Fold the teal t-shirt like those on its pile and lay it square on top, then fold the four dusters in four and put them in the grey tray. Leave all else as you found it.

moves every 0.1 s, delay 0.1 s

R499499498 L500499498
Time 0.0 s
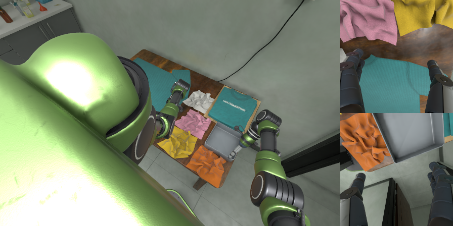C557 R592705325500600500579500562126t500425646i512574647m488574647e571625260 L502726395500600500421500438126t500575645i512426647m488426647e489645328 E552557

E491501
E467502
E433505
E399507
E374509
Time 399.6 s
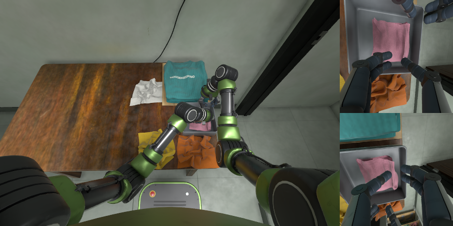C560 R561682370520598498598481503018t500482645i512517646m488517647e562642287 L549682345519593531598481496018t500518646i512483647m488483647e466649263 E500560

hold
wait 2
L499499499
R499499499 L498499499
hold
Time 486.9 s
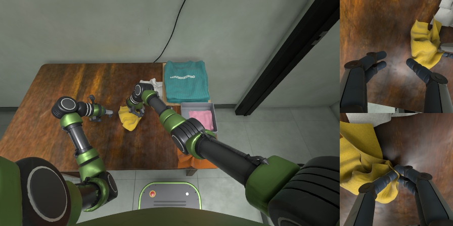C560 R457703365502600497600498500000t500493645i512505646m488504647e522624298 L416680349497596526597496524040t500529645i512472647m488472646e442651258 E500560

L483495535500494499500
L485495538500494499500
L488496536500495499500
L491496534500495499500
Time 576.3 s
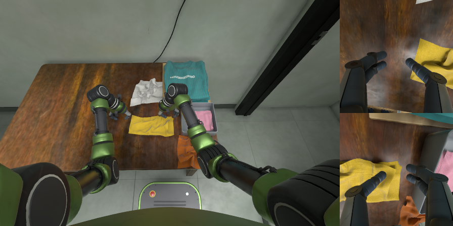C560 R504698361513599504598486517040t500471646i512528647m488528646e546643281 L434697356489599504599511497039t500528646i512472647m488472646e443648271 E500560

R488487502500505506500 L522489498504496493500
R487488503500506506500 L525491498504496493500
R487489503500506506500 L524493498504496494500
R488492503500506505500 L522495499504496495500
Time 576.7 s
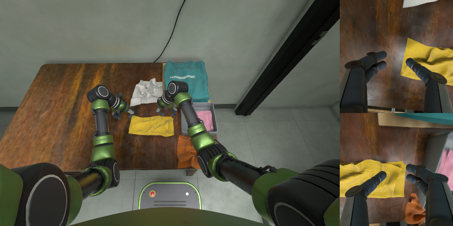C560 R501695362508600503599492513040t500471646i512528647m488528646e546643282 L440694356495600507600505501039t500528646i512472647m488472647e444648269 E500560

R491494502500504504500 L516497499
L510499499502498498500
L505499499
R499499499
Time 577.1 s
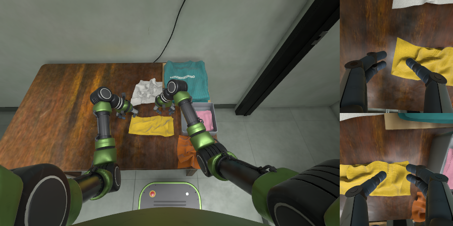C560 R497693363503600503600496508040t500471646i512528647m488528646e545642282 L446693356499599510600500504039t500528646i512472647m488472647e446649266 E500560

hold
hold
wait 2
R501501498500501502500 L504500500500501500500t500495500i500505500m500505500
R501502497499501503500 L508500501499502500500
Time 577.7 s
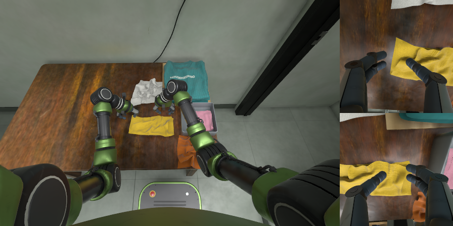C560 R497693363503600503600497507040t500471646i512528647m488528646e545642282 L446693356500599510600500504038t500528646i512473647m488473647e446649266 E500560

R502504496499500506500 L514501502499504499500i500505500m500505500
R502506495498500507500 L517502503498506499500t500496498i500503499m500503499
R502508494498500508500 L520505503498507499500t500499500i500501500m500501500
R502509494498500508500 L521506503498507500500i500501500m500501500
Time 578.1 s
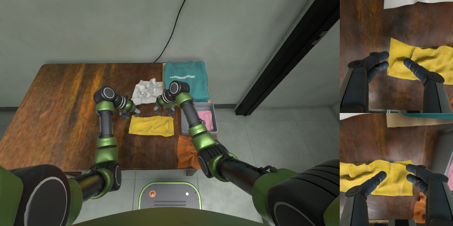C560 R497695362496600501600504507040t500471646i512528647m488528646e547643281 L451694357501600508600499499027t500522645i512478646m488478646e446649268 E500560

R501510494498500508500 L520508503498506500500
R501511494499500507500 L519509503498505500500
R501511495499500505500 L517510502
R501512495 L515511500498503500500
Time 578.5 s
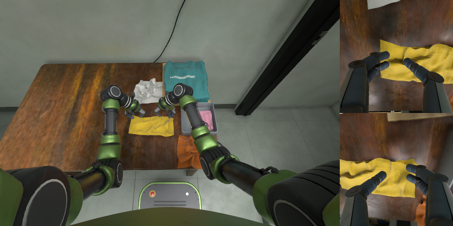C560 R497698360489599499599511507040t500471646i512528647m488528646e548644279 L457697359501600506600499493028t500523646i512478646m488478646e447648270 E500560

R500512496 L513513499
R500513496 L511514499498501501500
R499513497 L509516500498500501500
R499513497 L508517500
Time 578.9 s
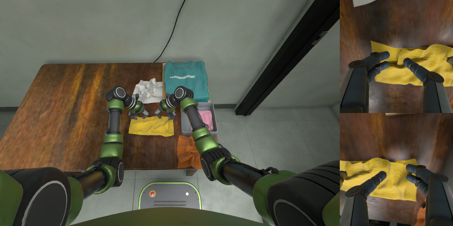C560 R497702359488599499599513507040t500471646i512528647m488528646e549645279 L461701359501600504600499492028t500523646i512478646m488478646e448648271 E500560

R499512498 L506515500499500501500
R500509499 L504513499499500501500
R500506499
R500502499
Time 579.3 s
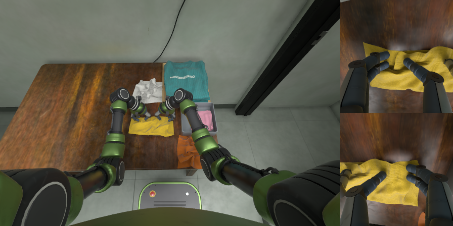C560 R497706359488599499599512507040t500471646i512528647m488528646e549644279 L462706358500600502600500492028t500523646i512478646m488478646e449647272 E500560

hold
L501500500
hold
Rm500500501
Lt500494500i500505500m500505500
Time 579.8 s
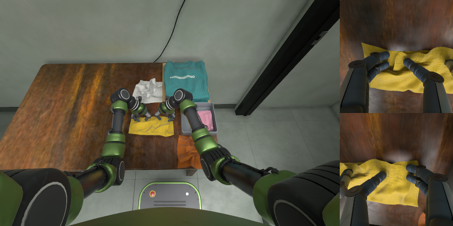C560 R497706359488599499599512507040t500471646i512528646m488528646e548644279 L462706359500600502600500492028t500523646i512478646m488478646e449647273 E500560

hold
Li500505500
Rm500501501 Lt500494500i500505500m500505500
Lt500494500i500505500m500505500
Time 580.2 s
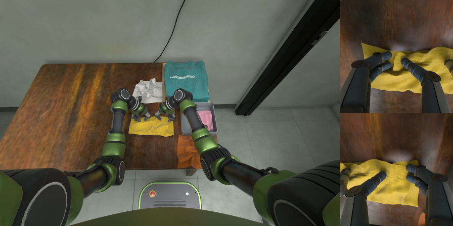C560 R497706359488599499599512507040t500471646i512528646m488528646e548644279 L462706359500600502600500492018t500518646i512483646m488483646e449647273 E500560

Lt500494500i500505500m500505500
Lt500494500i500505500m500505500
Lt500494500i500505500m500505500
Lt500494500i500505500m500505500
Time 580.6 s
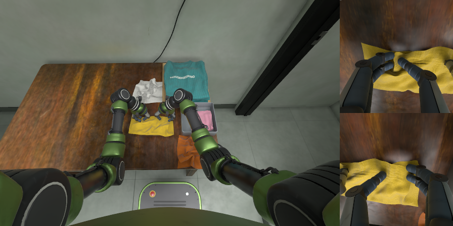C560 R497706359488599499599512507040t500471646i512528646m488528647e548644279 L462706359500600502600500492004t500510646i512489647m488489647e449647273 E500560

Lt500494500i500505500m500505500
Lt500494500i500505500m500505500
Lt500494499i500506500m500506500
Lt500497498i500507499m500507499
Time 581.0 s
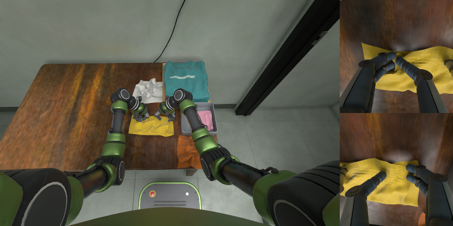C560 R497706359488599499599512507040t500471646i512528646m488528647e548644279 L462706359500600502600500492000t500507647i512492648m488491648e449647273 E500560

Li500508499m500508499
Lt500492497i500505498m500505498
Lt500488496i500506497m500506497
Lt500485494i500508496m500508496
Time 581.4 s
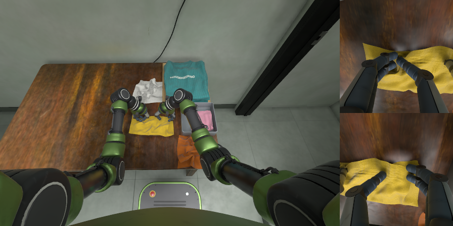C560 R497706359488599499599512507040t500471646i512528646m488528647e548644279 L462706359500600502600500492000t500508647i512494648m488493648e449647273 E500560

Lt500485494i500508496
L500500499
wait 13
L500498499
L500496500
L500494500
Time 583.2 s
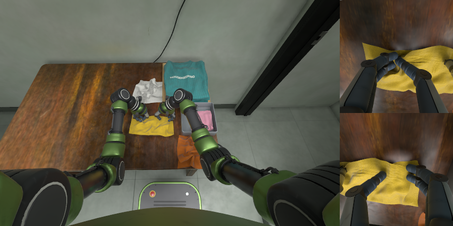C560 R497706359488599499599512507040t500471646i512528646m488528647e548644279 L462706359500600502600500492000t500506647i512495647m488493648e449647273 E500560

L499492500500499500500t500487494m500510496
Rm500501501 L499490500
L499489500500498500500
L498490500500498500500
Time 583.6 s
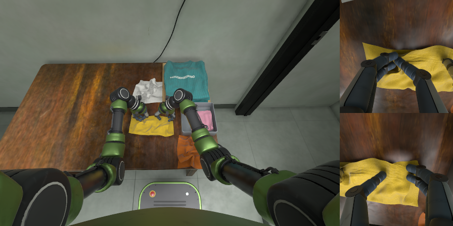C560 R497706359488599499599512507040t500471646i512528646m488528647e548644279 L462704359500600502600500492000t500505647i512495647m488493648e449647272 E500560

L498490501501498500500
L497491501501498500500
L498492501501498499500
hold
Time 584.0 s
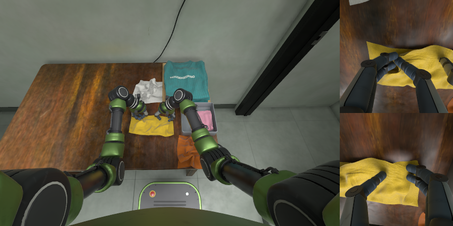C560 R497706359488599499599512507040t500471646i512528646m488528647e548644279 L461701359500600503600500494000t500505647i512495647m488493648e448648272 E500560

hold
hold
Rm500501500
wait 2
L498499499
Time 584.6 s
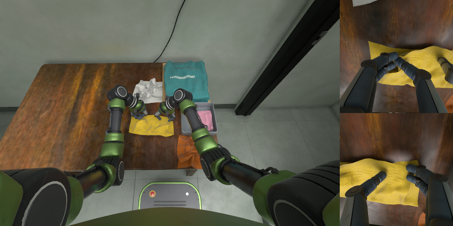C560 R497706359488599499599512507040t500471646i512528646m488528646e548644279 L461700360501600503600499496000t500505647i512495647m488493648e448648272 E500560

L495499500500499500500
L492499500
Rm500501501 L490500501500498500500
L490500501
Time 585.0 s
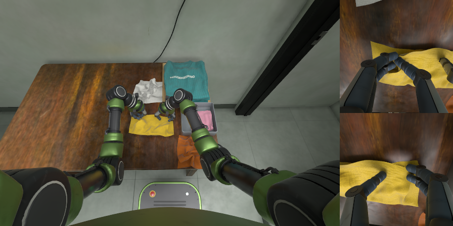C560 R497706359488599499599512507040t500471646i512528646m488528646e548644279 L459700360501600503600499497000t500505647i512495647m488493648e448647272 E500560

L489500501500498500500
L489501501
L489502500500498501500
L490503500
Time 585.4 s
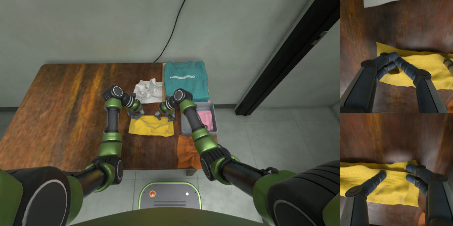C560 R497706359488599499599512507040t500471646i512528646m488527646e548644279 L456700360501600503600499498000t500505647i512495647m488493648e447647273 E500560

Rm500503501 L492503500
Rm500504501 L495502500500499500500
Rm500505501
Rm500506501
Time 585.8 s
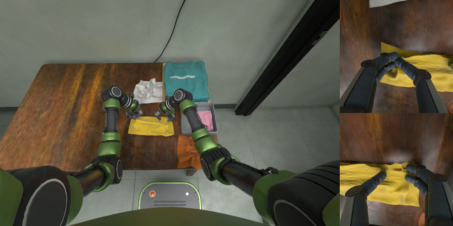C560 R496706359488599499599512507039t500471646i512528646m488525646e548644279 L454701360500600503600500500000t500505647i512495647m488493648e446647273 E500560

Rm500507502
Rm500508502
hold
Rm500509502
L499501501
Rm500510502 L499502503500499501500
L499504504
Rm500511501 L499505504500498501500
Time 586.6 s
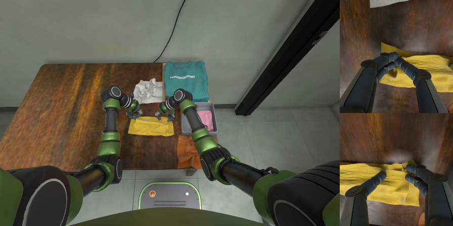C560 R496706359487599499599513507039t500471646i512528646m488525646e548644279 L454702361500600503600500500000t500505647i512495647m488493648e446647274 E500560

L499506504
L499507504
Rm500509501 L499507503500499501500
L499507502
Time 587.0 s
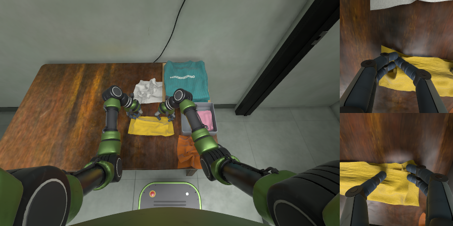C560 R496706359488599499599513507041t500471646i512528646m488530646e548644279 L453704362500600503600500502000t500505647i512495647m488493648e446647275 E500560

Rm500507501 L500506501
Rm500506502 L500504501
Rm500502501 Li500508496
Rm500501501
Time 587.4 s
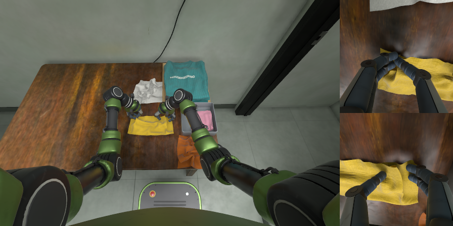C560 R496706359488599499599512507042t500471646i512528646m488532647e548644279 L453706363499600503600501502000t500504647i512495647m488492648e446646275 E500560

Rm500500501
hold
Rm500499501 L500501499
Rm500499500
Rm500498500 L499501499t500497497i500501498m500503497
L498501499t500513499i500488500m500490499
Rm500498500 L496501499t500522499i500481500m500481499
L496500499t500525500i500479500m500479499
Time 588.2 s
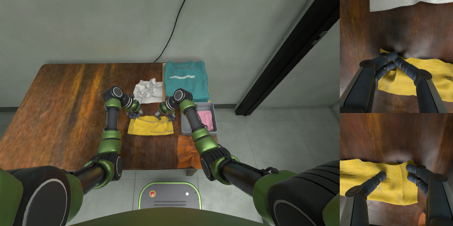C560 R497706359488599499599512507041t500471646i512528646m488530647e548644279 L453706363499600503600501502000t500506645i512492646m488491647e446646276 E500560

Rm500498500 L496499499t500518500m500486500
L496499499t500512500i500493500
L496499499
L496499499t500501500
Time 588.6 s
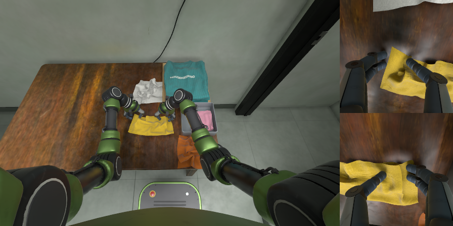C560 R497706359488599499599512507040t500471646i512528646m488528647e549644279 L451706363499600503600501502042t500531645i512473647m488472647e446646275 E500560

L496499499t500497500
L496499499
L495500499
L496500499
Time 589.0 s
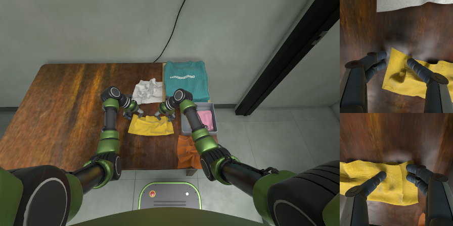C560 R497706359488599499599512507040t500471646i512528646m488528647e549644279 L450706363499600503600501502041t500530645i512472647m488472647e445646276 E500560

L497500499
hold
hold
hold
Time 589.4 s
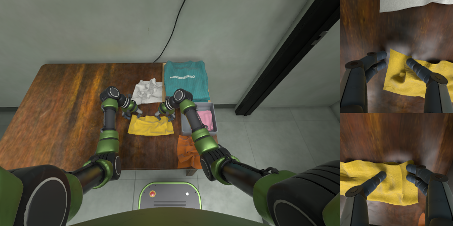C560 R497706359488599499599512507040t500471646i512528646m488528647e549644279 L449706363499600503600501502040t500529645i512472647m488472647e445646276 E500560

R500498499 L501496499
R500494499500500500500 L501493499t500499500
R499490499500500499500 L502489499
R499486499500500498500 L502487498
R499485499500500497500 L503485497
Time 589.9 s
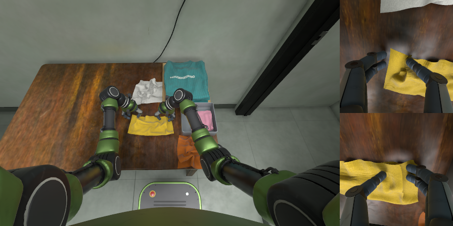C560 R497705359488599499599512507040t500471646i512528646m488527647e549644279 L449705363499600503600501502040t500529645i512472647m488472647e445646275 E500560

R498484499500501496500m500501500 L503484496
R498484499501501496500 L503484496501501500500
R497485499501502496500 L502484495502501500500
R497486499500502497500 L502486495
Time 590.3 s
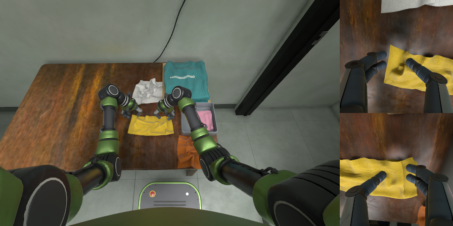C560 R496699359492600499600508506040t500471646i512528646m488528647e547644279 L450700362499600503600501502039t500529645i512472647m488472647e445647274 E500560

R498489499500502497500 L502488496502501500500
R499492499
L501496498
R500498499
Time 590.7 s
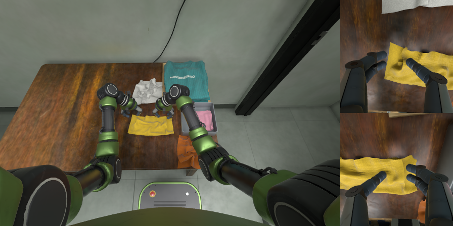C560 R495696359495600500600505504040t500471646i512528646m488528647e547644279 L450696361499600505600501501039t500529645i512472647m488472647e446647273 E500560

hold
hold
R500499500 L502499495501500500500
R499498502499501499500 L504498490502500500500
R498496504498501498500 L508497483504501501500
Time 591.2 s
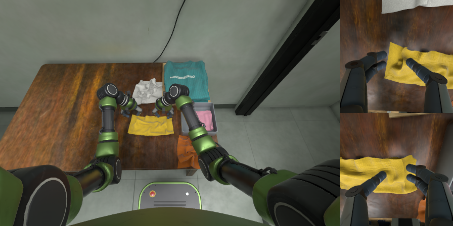C560 R495696359495600499600505504040t500471646i512528646m488528647e547644279 L450696360499600505600501501039t500529645i512472647m488472647e446648271 E500560

R496495505497502497500 L511496478505501501500
R495495506497502497500 L514497474506501501500
R494495507497502497500 L516497472506500501500
R494496506497501498500 L518498472505500501500
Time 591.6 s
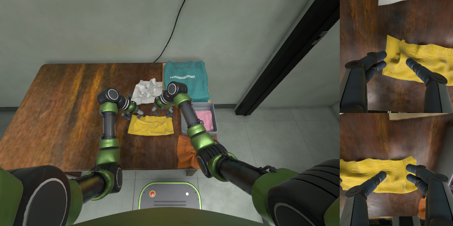C560 R494695361498600496600502502040t500471646i512528646m488528647e544642283 L453695354498599511600502500039t500529645i512472647m488472647e448650261 E500560

R493496505497501498500 L519498474504500501500
R493498503497501499500 L521499476503500501500
R492499503497501499500 L522500477502500502500
R492500502 L525502479
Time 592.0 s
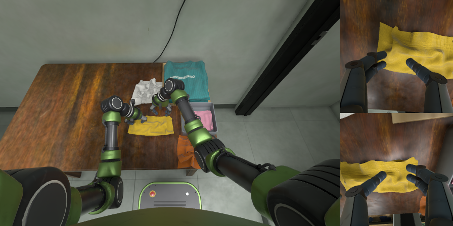C560 R492694362500600493600500501040t500471646i512528646m488528647e543640286 L459695347497599515600503500039t500529645i512472647m488472647e449651254 E500560

R491499502497500499500 L527504479
R490499502 L530507481500500501500
R490499501497500499500 L530509482499500502500
R490500501 L527511486
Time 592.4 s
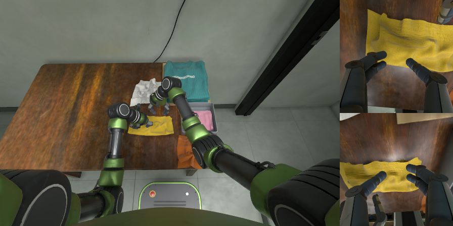C560 R489694363501599490600499501040t500471646i512528646m488528647e540637290 L468697340495599516600505501039t500529645i512472647m488472647e450652245 E500560

R489500501498500500500 L522512490
R489500500498500500500 L516514494
R488500500498500500500 L511515497
R489500500498501500500 L508516498
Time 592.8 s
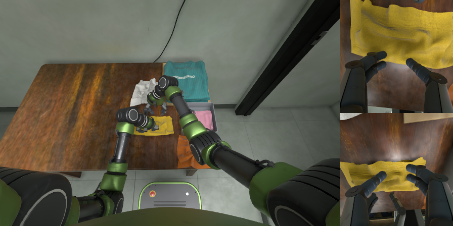C560 R485694364502599487600498501040t500471646i512528646m488528647e538635293 L474701337494599515600506501039t500529645i512472647m488472647e450652243 E500560

R489501500498501500500 L506515499
R491500500 L504513499
R493500500499500500500 L502511499
R496500499 L501507499
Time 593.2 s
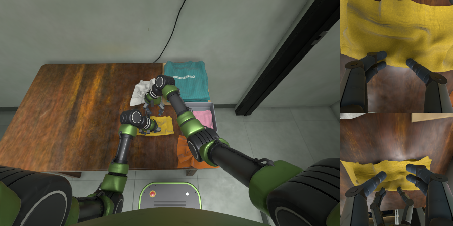C560 R482695364502599485600498500040t500471646i512528646m488528647e536633294 L476705337494599515600506501039t500529645i512472647m488472647e450652243 E500560

hold
Lt500501500
hold
hold
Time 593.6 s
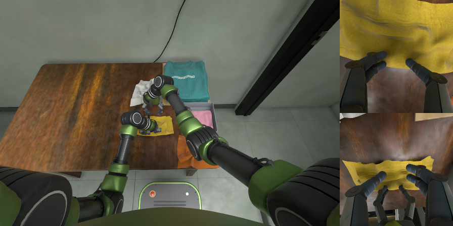C560 R481695364502599485600498500040t500471646i512528646m488528647e535633295 L476706338494599515600506501038t500528645i512472647m488472647e450652243 E500560

L499501499t500496501i500505500m500505500
L497501499
L496501499i500505500m500505500
L495502499t500495500i500505500m500505500
L495502499t500495500i500505500m500505500
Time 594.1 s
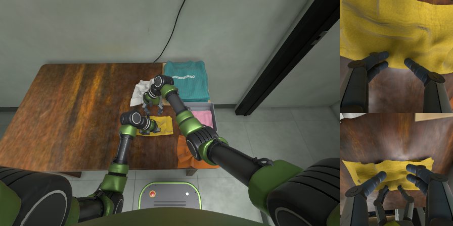C560 R481695364502599485600498500040t500471646i512528646m488528647e535633295 L476706338495599515600505500030t500525646i512477647m488477647e450652243 E500560

L495502499t500495500i500505500m500505500
L495502499t500495500i500505500m500505500
L495502499t500495500i500505500m500505500
L495502499t500495500i500506500m500506500
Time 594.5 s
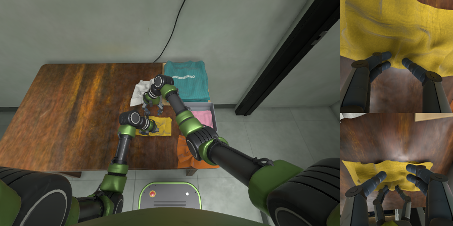C560 R481695364502599485600498500040t500471646i512528646m488528647e535633295 L474706338495599515600505501020t500519645i512482647m488482647e450652243 E500560

L495501499t500495500i500506500m500506500
L495501499t500495500i500506500m500505500
L495501499t500495500i500506500m500505500
L495501499t500495500i500506500m500505500
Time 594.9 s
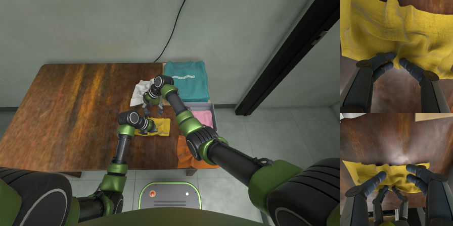C560 R481695364502599485600498500040t500471646i512528646m488528647e535633295 L473706338494599515600506501007t500513645i512490647m488489647e450652243 E500560

L495501498t500495500i500506500m500505500
Lt500495500i500506499m500505500
Lt500495500i500506499m500505500
L499502499t500494500i500506500m500505500
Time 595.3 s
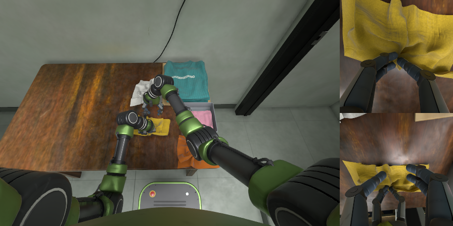C560 R481695364502599485600498500040t500471646i512528646m488528647e535633295 L472706338494599515600506500000t500510646i512495647m488493647e450652243 E500560

Lt500499500m500506500
Lt500495498i500503499m500504499
Lt500488495i500509496m500509496
Lt500482492i500512494m500513494
Lt500481491i500514493m500514494
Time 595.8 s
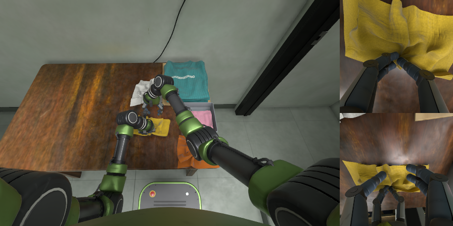C560 R481695364502599485600498500040t500471646i512528646m488528647e535633295 L471706338494599515600506500000t500509647i512497648m488494647e450652243 E500560

Lm500514494
Lm500513494
hold
R500500499 L500502499502500500500
R498500498 L500500498506500500500
R496501496 L500499498511500499500
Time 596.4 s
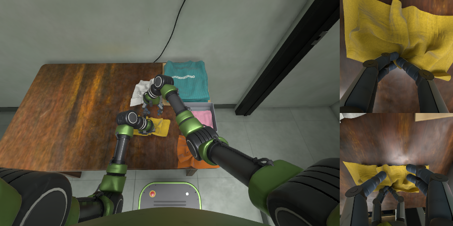C560 R481695364502599485600498500040t500471646i512528646m488528647e535633295 L471706338494598517600506501000t500508646i512496648m488496647e450652242 E500560

R494502494501500499500 L499497498515500499500
R493503492 L499495498518500499500
R492504491502500499500 L499494498519500499500
R492504491502500500500 L499494498518500499500
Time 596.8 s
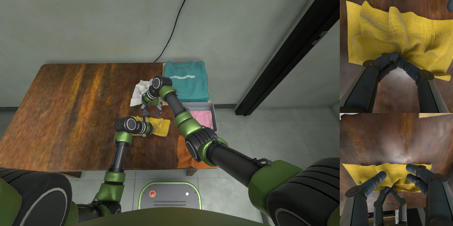C560 R479696362503599486600497500040t500471646i512528646m488528647e535633294 L471705338495595531600505501000t500508646i512496648m488497647e449652235 E500560

R493505491503500500500 L500495499515500499500
R495506491503500500500 L500496499511500499500
R495507491503500500500 L500497500508500500500
R496508491503500500500 L500498499505500500500
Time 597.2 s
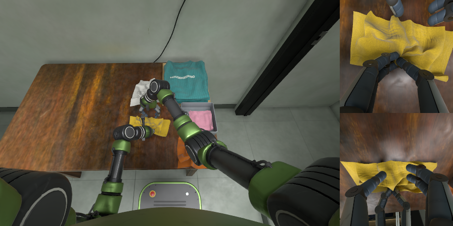C560 R477698360503599488600497500040t500471646i512528646m488528647e534635291 L471704338496589545600504502000t500508646i512496648m488497647e449650227 E500560

R496508490503500500500
R497508491504500500500
R497507492
R499506493503500500500
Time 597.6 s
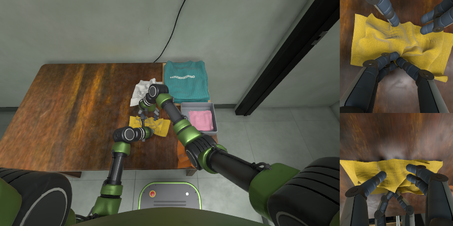C560 R475701357503600492600497500040t500471646i512528646m488528647e535638287 L471703338496588548600504502000t500508646i512496648m488497647e448650225 E500560

R499504496
hold
hold
hold
